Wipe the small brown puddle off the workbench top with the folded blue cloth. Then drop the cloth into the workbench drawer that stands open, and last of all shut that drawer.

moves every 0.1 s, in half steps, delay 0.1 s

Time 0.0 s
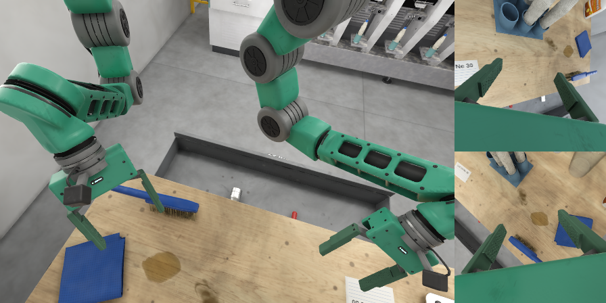C556 R461610282532585457420500439104e428615382 L565630268443577471423463552104e540609353

hold
B498499496
B493496487
B486493474
B479489461
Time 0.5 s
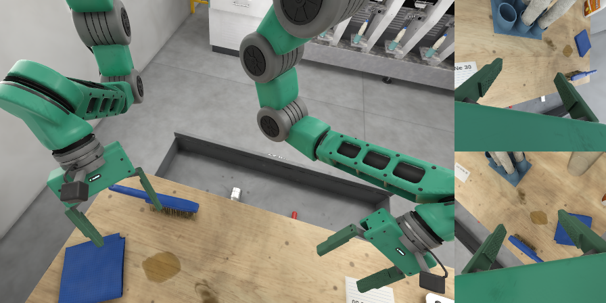C556 R457610285531585456418500442104e427615387 L561630267442577473425463555104e539609354

B472486449
B467484439
B462483430
B459481425
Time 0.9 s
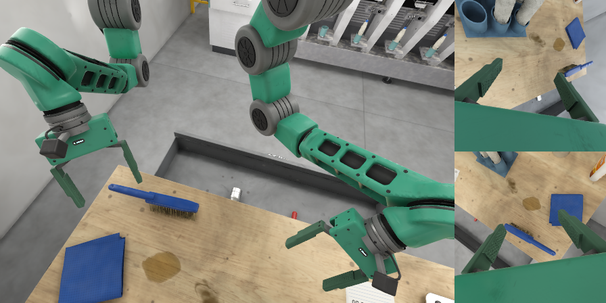C556 R441610305523585452410500457104e429615410 L541630270439577483435463567104e534609359

B456480420
B456480420
B457481421
B459481424
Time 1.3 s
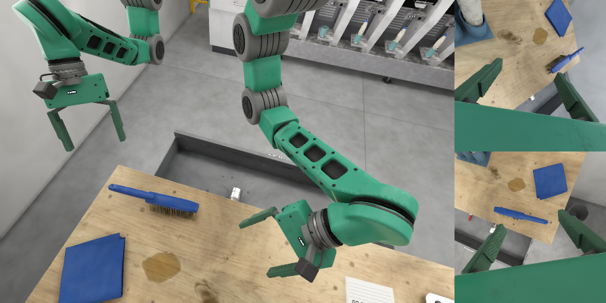C556 R426610336512584448402500478104e438615441 L515630279436577497452463580104e528609367

B462482430
B466484438
B472487448
B478490460
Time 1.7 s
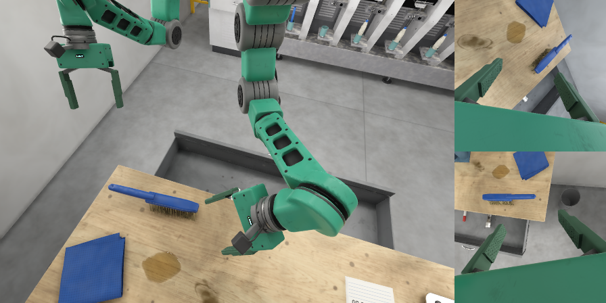C556 R419610363502584447400500496104e449615463 L496630291437577509467463587104e525609375

B486493473
B493496487
hold
hold
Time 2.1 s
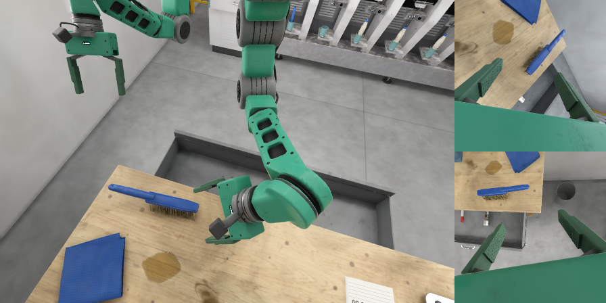C556 R418610370499584446400500501104e453615469 L491630295437577512472463589104e524609377

hold
hold
L491502497500494497500
L481504494497488494500
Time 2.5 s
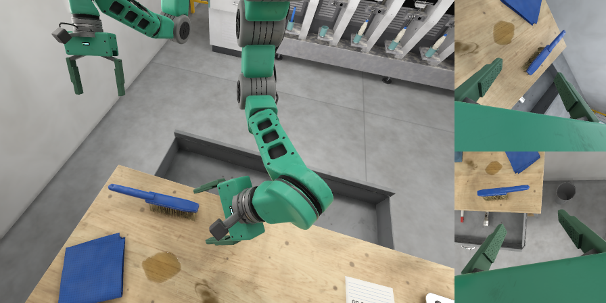C556 R418610370499585447400500501104e453615469 L491630294438577511470463588104e524610377

L470506488495478490500
L461506486493472488500
Re500498500 L454508484493466488500e502528524
L450510483493464488500
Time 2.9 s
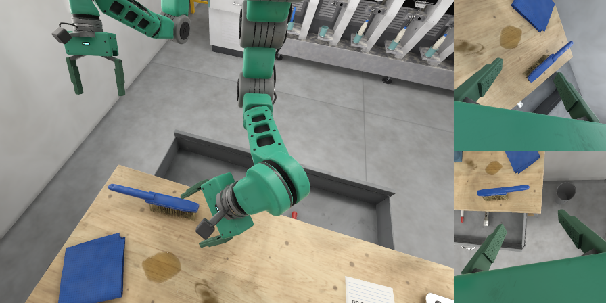C556 R418610370499584447400500501104e453615469 L484632291443582497452470582104e524613382

L448510482493464488500
L448508482493464488500
L448512482491464489500
L448512482491464489500
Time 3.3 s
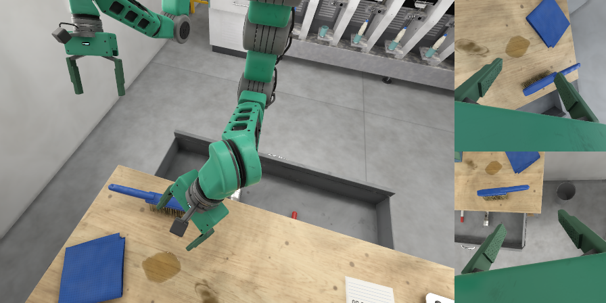C556 R418610370499585447400500501104e453615469 L472635287456587477428481567104e526615385

L446514482491464492500
L444516483491464492500
L441520483491462495500
L440522482491462495500
